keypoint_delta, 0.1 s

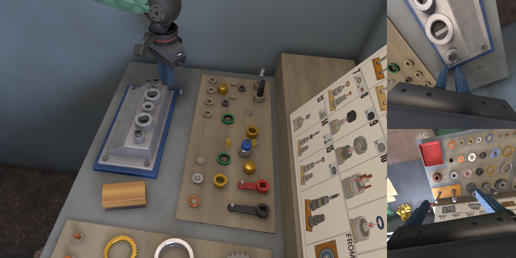R -93 198 -214, 0 100 0, 6 0 100, 110. L -62 533 641, 0 100 -1, -66 1 75, 18. Base. Camera 601, 2 76 65, 100 -2 0

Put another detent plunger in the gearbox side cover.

R500501499501500500501499500 L499531497495499505501500498 B500500500
